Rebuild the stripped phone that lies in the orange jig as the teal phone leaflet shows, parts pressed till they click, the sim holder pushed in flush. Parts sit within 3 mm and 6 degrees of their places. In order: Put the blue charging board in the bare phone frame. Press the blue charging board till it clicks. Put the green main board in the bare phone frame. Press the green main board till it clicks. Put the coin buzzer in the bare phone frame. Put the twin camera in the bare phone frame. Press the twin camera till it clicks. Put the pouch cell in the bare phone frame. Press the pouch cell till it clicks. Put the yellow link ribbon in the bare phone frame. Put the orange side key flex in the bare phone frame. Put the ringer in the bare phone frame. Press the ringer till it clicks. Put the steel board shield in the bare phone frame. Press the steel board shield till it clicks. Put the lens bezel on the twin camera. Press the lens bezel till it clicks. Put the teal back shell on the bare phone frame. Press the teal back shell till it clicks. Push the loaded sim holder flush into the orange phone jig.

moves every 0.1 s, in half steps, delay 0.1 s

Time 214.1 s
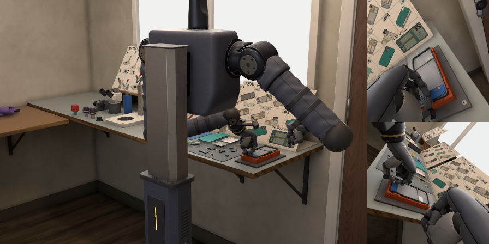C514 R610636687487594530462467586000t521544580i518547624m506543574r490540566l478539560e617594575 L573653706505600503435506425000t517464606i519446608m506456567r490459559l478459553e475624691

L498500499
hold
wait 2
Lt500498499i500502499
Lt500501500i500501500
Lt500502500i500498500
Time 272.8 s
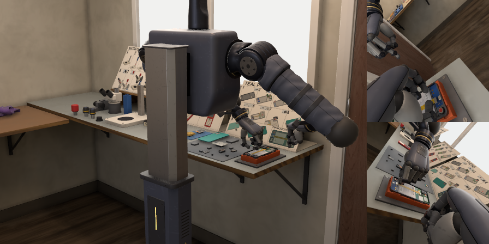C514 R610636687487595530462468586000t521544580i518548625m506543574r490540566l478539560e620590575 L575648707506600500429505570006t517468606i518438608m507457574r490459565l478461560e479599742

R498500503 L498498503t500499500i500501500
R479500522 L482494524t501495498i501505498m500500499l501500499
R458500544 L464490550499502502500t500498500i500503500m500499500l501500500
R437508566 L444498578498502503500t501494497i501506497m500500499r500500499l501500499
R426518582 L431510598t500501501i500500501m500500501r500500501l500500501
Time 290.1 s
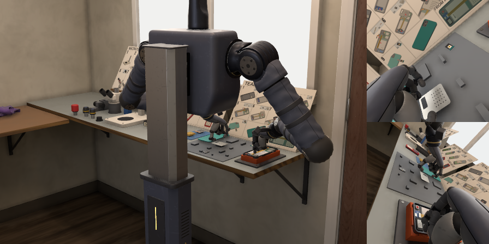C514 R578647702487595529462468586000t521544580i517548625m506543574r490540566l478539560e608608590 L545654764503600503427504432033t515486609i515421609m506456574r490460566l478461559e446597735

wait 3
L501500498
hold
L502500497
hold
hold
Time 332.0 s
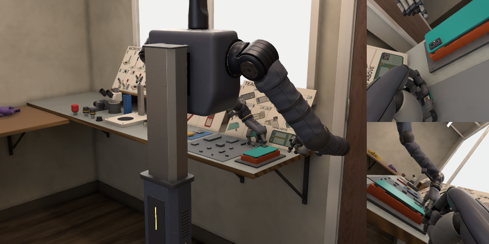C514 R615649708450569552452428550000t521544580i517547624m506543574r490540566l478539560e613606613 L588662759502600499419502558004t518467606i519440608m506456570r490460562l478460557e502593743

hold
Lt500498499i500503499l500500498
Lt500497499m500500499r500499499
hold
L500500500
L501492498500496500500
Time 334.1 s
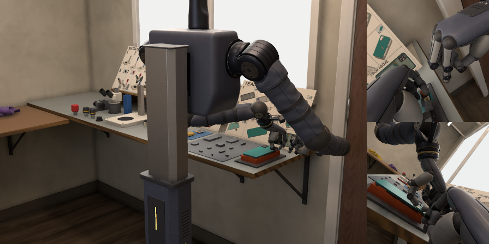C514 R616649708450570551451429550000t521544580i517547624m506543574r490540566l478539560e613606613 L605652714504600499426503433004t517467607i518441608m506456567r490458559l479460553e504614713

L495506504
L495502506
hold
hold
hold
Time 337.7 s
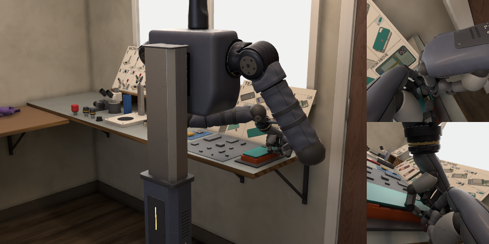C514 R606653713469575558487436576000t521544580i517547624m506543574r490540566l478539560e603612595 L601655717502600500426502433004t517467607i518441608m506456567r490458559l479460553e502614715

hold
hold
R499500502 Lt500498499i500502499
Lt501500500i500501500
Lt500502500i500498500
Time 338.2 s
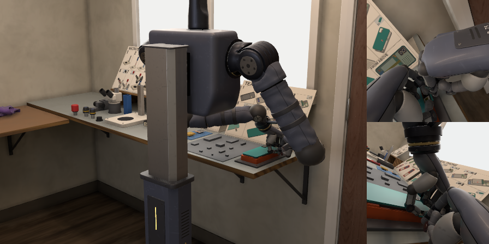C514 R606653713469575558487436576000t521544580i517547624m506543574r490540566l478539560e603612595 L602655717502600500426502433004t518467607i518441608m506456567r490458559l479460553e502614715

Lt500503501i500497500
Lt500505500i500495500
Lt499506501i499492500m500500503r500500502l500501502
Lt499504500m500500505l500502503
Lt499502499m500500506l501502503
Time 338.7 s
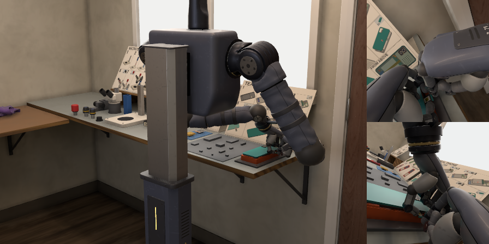C514 R605653713469575558487436576000t521544580i517547624m506543574r490540566l478539560e603612595 L601655717502600500426502433012t518472607i518436608m506456567r490458559l479460554e502614715

Lt500500499r500500502l501501503
Lt500500499
Lm500500501r500500502
Lr500500502l500500501
R496500502 Lm500500501
R492496507 Lr500500502l500499501
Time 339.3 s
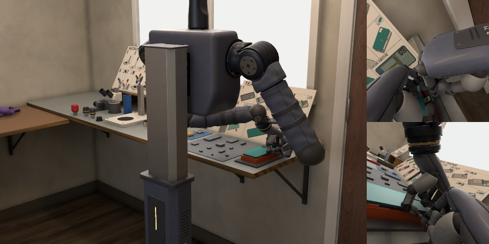C514 R605653713469575558487436576000t521544580i517547624m506543574r490540566l478539560e603612595 L601655717502600500426502433015t517474606i517431608m506457574r490458564l479462558e502614715

R489494512 L499494502r500501501
R488494513 L499486502l500499501
R486498512 L489470509502506497500r500501501
R489498512 L466452522505514494500
R490498510 L440444538508524489500
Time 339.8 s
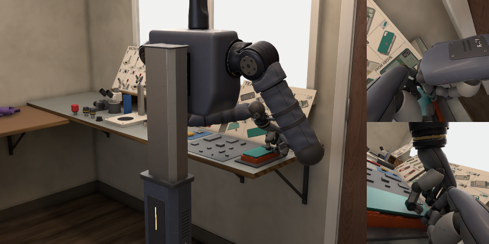C514 R603652716469575558487436576000t521544580i517547624m506543574r490540566l478539560e603612597 L600650718504600501424504435015t517474606i517431608m506457574r490460566l479461559e501614716

L417448553512534484500e381478575
L404454564513540479500e356460583
L398460569511542478500e341440579
L405468562510540480500e354426564
L424474551506532482500e380422549
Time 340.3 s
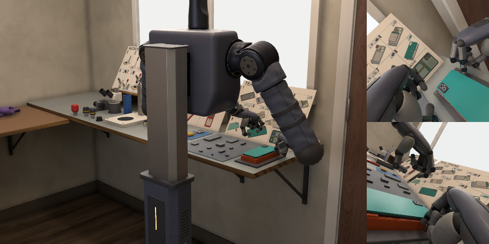C514 R602652717470575559487436576000t521544580i518545624m506543574r490540566l478539560e603613597 L580638732520598508410521461015t517474606i517431608m506457574r490460566l479461560e469606734

Ri499503501 L448484534502520487500
Ri499504501 L477494515502510494500
L495498504
Ri499503501
Ri499504502
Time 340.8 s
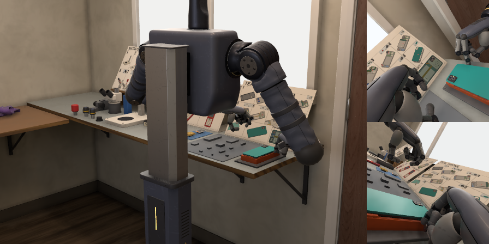C514 R602652717470575559487436576000t521544580i518545623m506543574r490540566l478539560e603613597 L569634739530595507408531478015t517474606i517431608m506457574r490460566l479461560e452594741

R506500492500496500500
R524498473501490498500
R547492460508474493500i500503501
R564484453515452489500i500501500
R568478458520444490500i500499500
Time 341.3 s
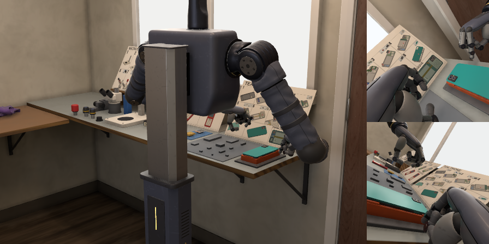C514 R608651711464574557475434571000t521544580i517549625m506543574r490540566l478539560e605611597 L568634739530595507408531477015t517474606i517431608m506457574r490460566l479461560e452594741

R558480465520448493500
R534486478514464495500
R514492491
R502498497500496500500
hold
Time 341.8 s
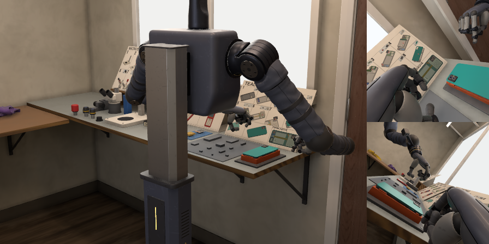C514 R618647704451570552452428550000t521544580i517548624m506543574r490540566l478539560e614606609 L569634739530595507408531477015t517474606i517431608m506457574r490460566l479461560e452594741

hold
hold
hold
L500500500
hold
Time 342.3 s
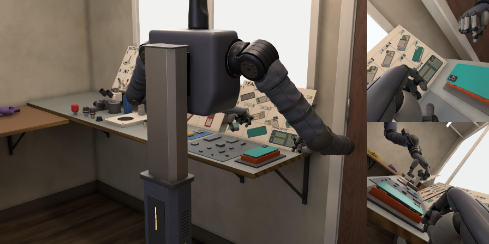C514 R618647704450570552452428550000t521544580i517548624m506543574r490540566l478539560e614606609 L569634739530595507408531477015t517474606i517431608m506457574r490460566l479461560e452594741

hold
hold
hold
hold
hold
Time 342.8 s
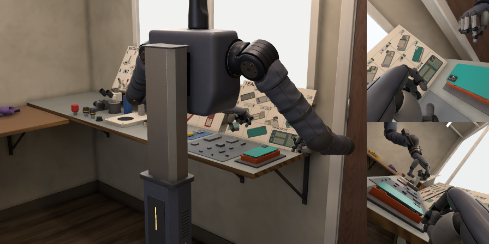C514 R618647704450570552452428550000t521544580i517548624m506543574r490540566l478539560e614606609 L569634739530595507408531477015t517474606i517431608m506457574r490460566l479461560e452594741

hold
hold
hold
hold
hold
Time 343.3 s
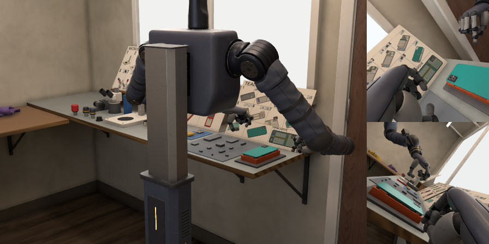C514 R618647704450570552452428550000t521544580i517548624m506543574r490540566l478539560e614606609 L569634739530595507408531477015t517474606i517431608m506457574r490460566l479461560e452594741

done
